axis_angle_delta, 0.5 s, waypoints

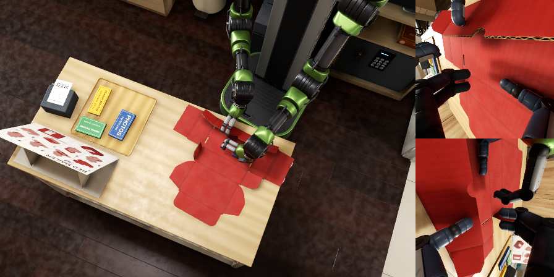R 544 -6 827, 76 1 -65, 65 1 76, 40, tips 0 -27 127, 12 30 130, -12 30 130. L 602 40 798, 1 -69 -72, 1 72 -69, 46, tips 0 33 130, 12 -30 130, -12 -30 130. Base. Camera 1128 228 2548, -28 -16 -95, -52 85 1

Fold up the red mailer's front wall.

right position: -3.3 -0.4 0.8; rotation: -0.12 -0.32 0.94 1.3; gripper: 5.2; thumb: 0.0 -1.1 0.7; index: 0.0 0.1 0.1; middle: 0.0 0.1 0.1
left position: -0.3 0.1 -1.1; rotation: -0.67 0.73 0.12 1.3; gripper: 6.0; thumb: 0.0 1.7 0.4; index: 0.0 0.0 0.0; middle: 0.0 0.0 0.0
base: 0.0 0.0 0.0
